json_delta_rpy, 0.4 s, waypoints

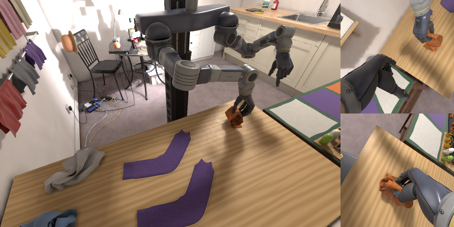R 405 83 867, -9 -41 -91, 20 88 -42, 11, tips 15 36 123, 21 62 125, 4 63 125, -13 59 122, -28 60 109. L 385 340 984, 0 0 -100, -85 52 0, 70, tips 15 12 123, 15 -103 125, 6 -43 74, -10 -40 66, -22 -39 60. Base. Camera 836 -507 1449, -67 31 -67, 44 90 -3

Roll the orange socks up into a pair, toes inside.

{"right": {"position": {"x": -1.4, "y": -20.8, "z": 9.5}, "rotation": {"roll": -9.5, "pitch": 2.4, "yaw": 1.5}, "grip": 0.00, "thumb": {"thumb_x": 0.9, "thumb_y": 7.9, "thumb_z": -2.7}, "index": {"index_x": -0.2, "index_y": -5.6, "index_z": -1.8}, "middle": {"middle_x": 0.0, "middle_y": -1.1, "middle_z": -0.1}, "ring": {"ring_x": 0.0, "ring_y": -1.3, "ring_z": -0.1}, "little": {"little_x": 0.1, "little_y": -0.2, "little_z": 0.0}}, "left": {"position": {"x": 0.1, "y": 0.2, "z": -0.2}, "thumb": {"thumb_x": 0.0, "thumb_y": 0.0, "thumb_z": 0.2}, "index": {"index_x": -0.2, "index_y": -2.9, "index_z": -1.0}, "middle": {"middle_x": 0.0, "middle_y": 0.0, "middle_z": -0.1}, "ring": {"ring_x": -0.1, "ring_y": -0.1, "ring_z": 0.5}, "little": {"little_x": 0.3, "little_y": 0.1, "little_z": 0.5}}, "base": {"forward": 0.0, "left": 0.1, "turn_left": 0.0}}
